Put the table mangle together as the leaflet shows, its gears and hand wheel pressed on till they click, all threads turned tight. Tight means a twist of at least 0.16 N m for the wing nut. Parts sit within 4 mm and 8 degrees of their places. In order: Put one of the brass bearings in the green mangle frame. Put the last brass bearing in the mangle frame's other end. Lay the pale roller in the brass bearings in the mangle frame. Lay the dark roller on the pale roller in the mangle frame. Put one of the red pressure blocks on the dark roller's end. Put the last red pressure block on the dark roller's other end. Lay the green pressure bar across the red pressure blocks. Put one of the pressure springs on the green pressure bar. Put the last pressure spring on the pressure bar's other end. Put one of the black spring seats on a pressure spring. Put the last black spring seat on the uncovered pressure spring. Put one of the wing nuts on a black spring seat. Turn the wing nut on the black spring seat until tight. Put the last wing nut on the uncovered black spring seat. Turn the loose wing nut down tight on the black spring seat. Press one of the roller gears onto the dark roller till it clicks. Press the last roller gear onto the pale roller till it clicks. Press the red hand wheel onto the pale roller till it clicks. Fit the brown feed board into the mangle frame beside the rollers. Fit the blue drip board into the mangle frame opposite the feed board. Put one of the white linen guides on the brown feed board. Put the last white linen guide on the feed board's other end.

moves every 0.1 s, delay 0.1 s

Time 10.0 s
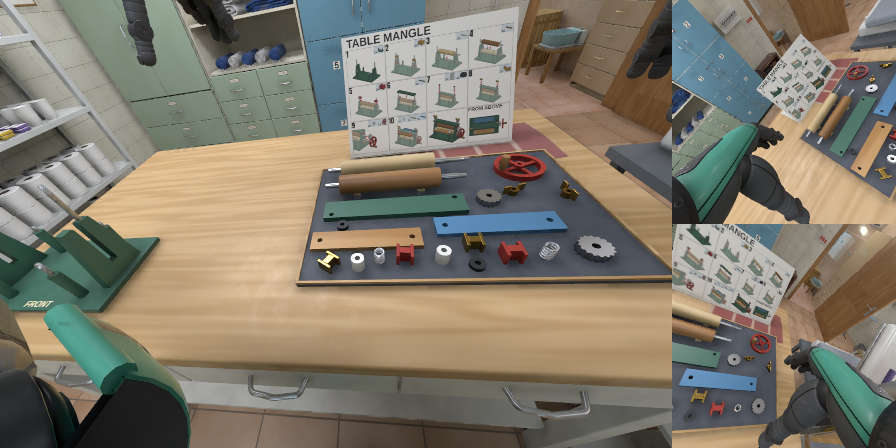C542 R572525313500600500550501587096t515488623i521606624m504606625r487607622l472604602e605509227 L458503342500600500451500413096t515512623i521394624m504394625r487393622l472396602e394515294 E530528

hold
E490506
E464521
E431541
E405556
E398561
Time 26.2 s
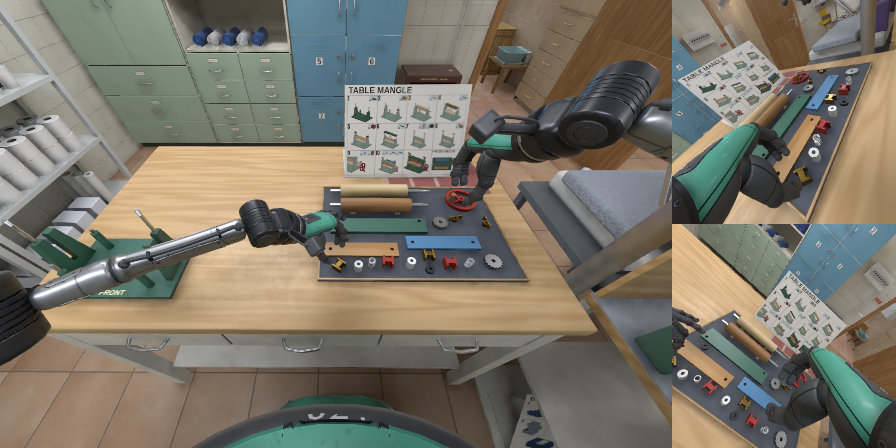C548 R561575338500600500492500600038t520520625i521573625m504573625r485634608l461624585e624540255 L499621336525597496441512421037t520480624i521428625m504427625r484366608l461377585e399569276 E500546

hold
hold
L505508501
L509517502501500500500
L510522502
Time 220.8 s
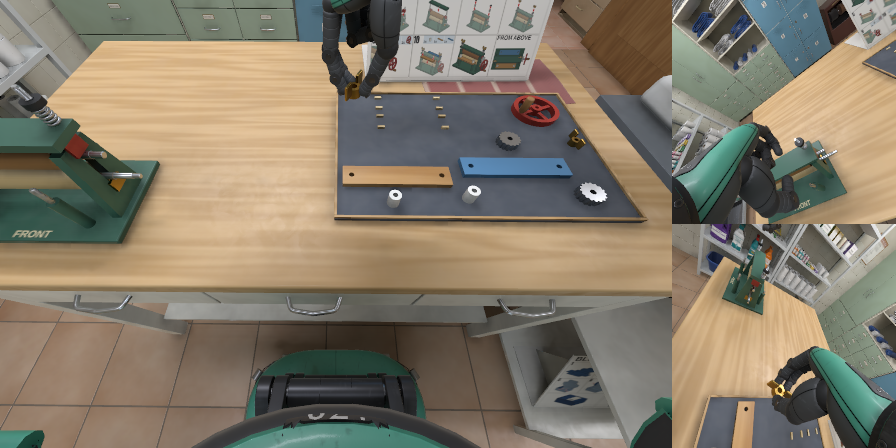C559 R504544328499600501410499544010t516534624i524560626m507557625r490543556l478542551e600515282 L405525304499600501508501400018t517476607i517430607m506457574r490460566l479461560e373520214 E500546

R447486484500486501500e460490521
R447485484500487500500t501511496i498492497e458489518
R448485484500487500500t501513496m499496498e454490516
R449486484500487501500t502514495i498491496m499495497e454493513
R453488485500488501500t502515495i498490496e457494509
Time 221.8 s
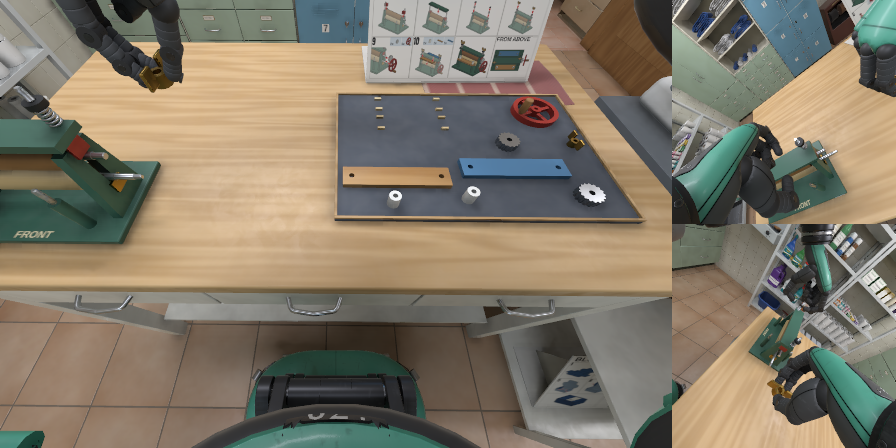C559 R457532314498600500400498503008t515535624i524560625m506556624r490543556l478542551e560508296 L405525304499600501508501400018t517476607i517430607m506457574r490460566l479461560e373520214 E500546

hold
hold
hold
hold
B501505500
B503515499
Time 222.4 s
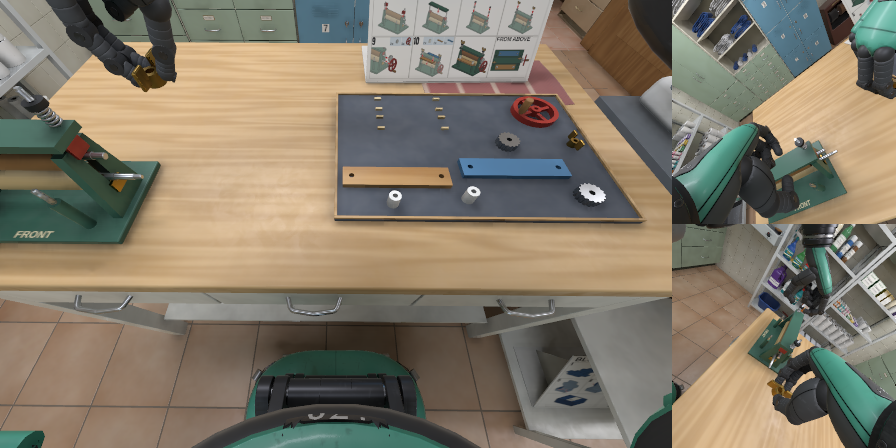C559 R457531314498600500400498503008t515535624i524560625m506556624r490543556l478542551e560508296 L405525304499600501508501400018t517476607i517430607m506457574r490460566l479461560e373520214 E500546

B505528499
B506539499
B508549499
B509555498
B509558498
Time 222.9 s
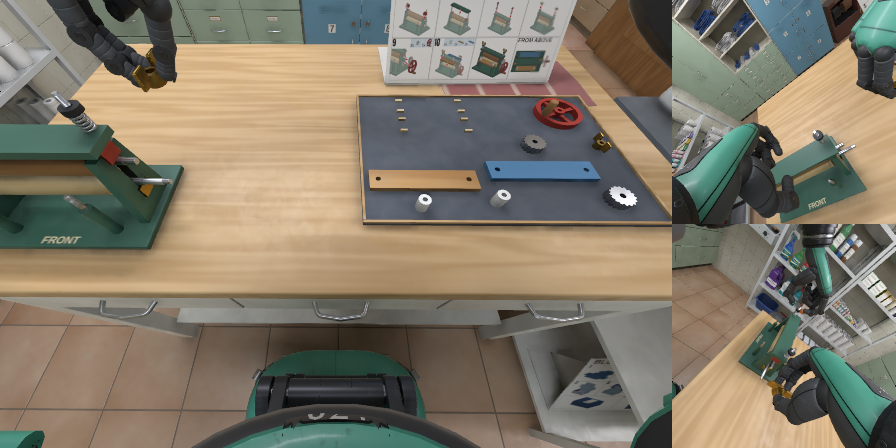C559 R457531314498600500400498503008t515535624i524560625m506556624r490543556l478542551e559508296 L405525304499600501508501400018t517476607i517430607m506457574r490460566l479461560e372520214 E500546

B509558498
L500499499 B509555498
R500499500 B509549498
B507541499
B505530499
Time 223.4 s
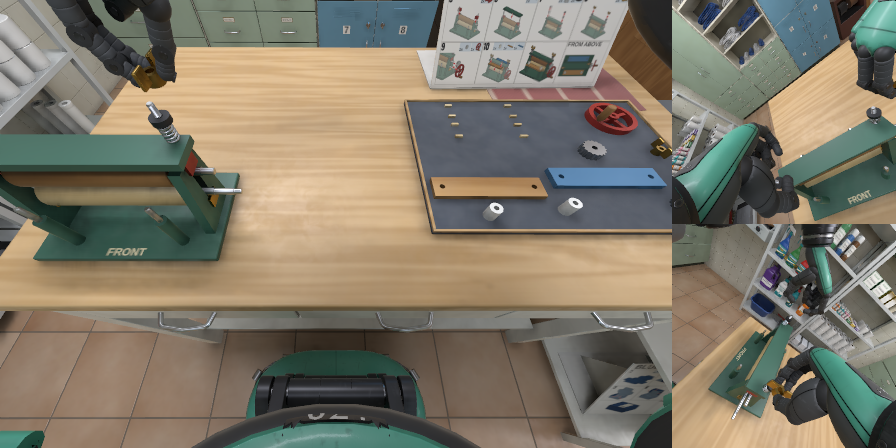C559 R457532314498600500400498503008t515535624i524560625m506556624r490543556l478542551e560508296 L405525304500600501508501400018t517476607i517430607m506457574r490460566l479461560e373520214 E500546

B502516499
hold
hold
hold
hold
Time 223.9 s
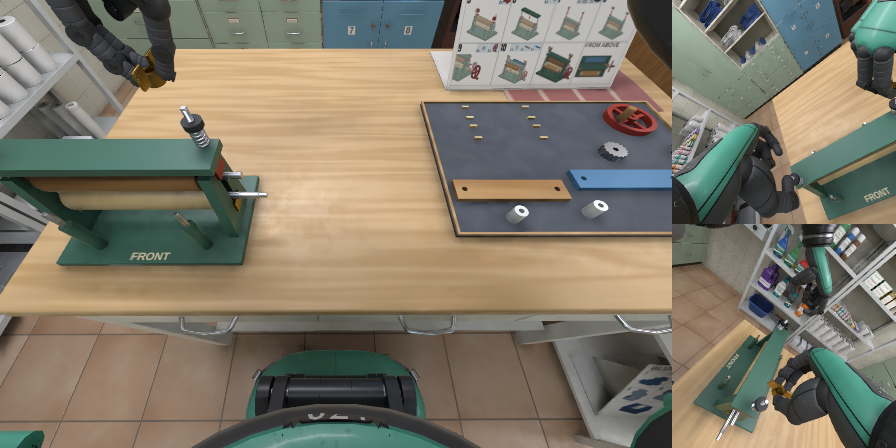C559 R457531314498600500400498503008t515535624i524560625m506556624r490543556l478542551e559508296 L405525304499600501508501400018t517476607i517430607m506457574r490460566l479461560e372520214 E500546

Ri498489496m500496499
hold
hold
hold
hold
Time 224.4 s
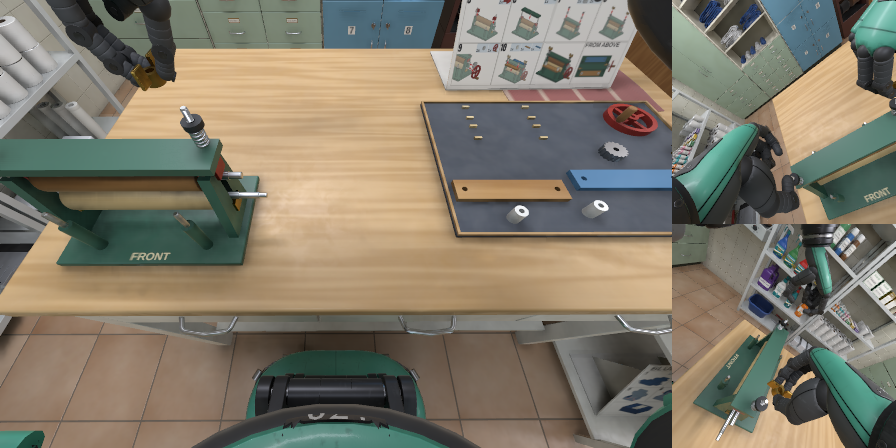C559 R457531314498600500400498503008t515535624i524560625m506556625r490543556l478542551e560508296 L405525304499600501508501400018t517476607i517430607m506457574r490460566l479461560e373520214 E500546

hold
R502506500500499499500
R505513501500498499500
R506514501499497499500
R504511501
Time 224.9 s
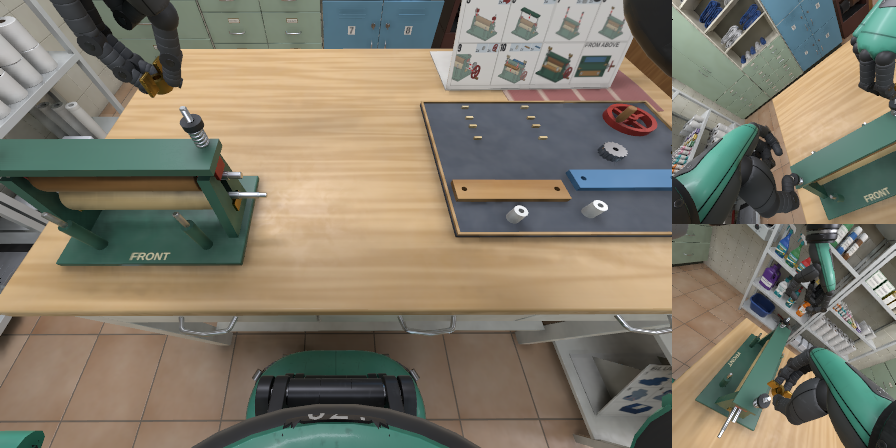C559 R458534314499600500400499502008t515535624i524560625m506556625r490543556l478542551e560510297 L405525304499600501508501400018t517476607i517430607m506457574r490460566l479461560e373520214 E500546

R502506500
hold
hold
hold
R501502500
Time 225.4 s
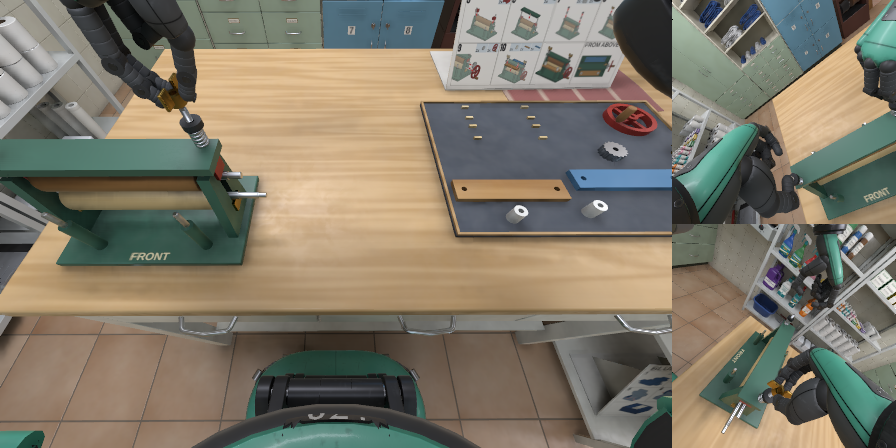C559 R459537314499600499400499500008t515535624i524560625m506556625r490543556l478542551e561512297 L405525304499600501508501400018t517476607i517430607m506457574r490460566l479461560e373520214 E500546

R501505500500501500500
R501507500500502500500
R500506500
R500504500
hold
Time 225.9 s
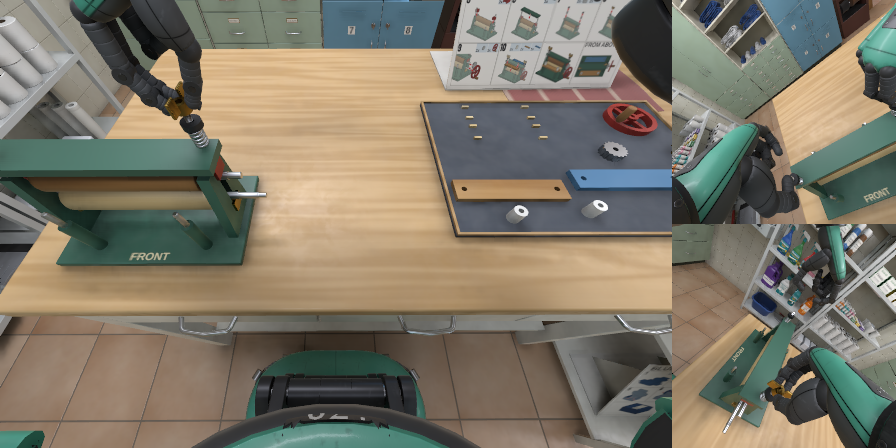C559 R459540314499600499400499502008t515535624i524560625m506556625r490543556l478542551e562513297 L405525304499600501508501400018t517476607i517430607m506457574r490460566l479461560e373520214 E500546

hold
R501503499
R501506499500503500500
R501505499499522500500
R501502498500542500500e511469491
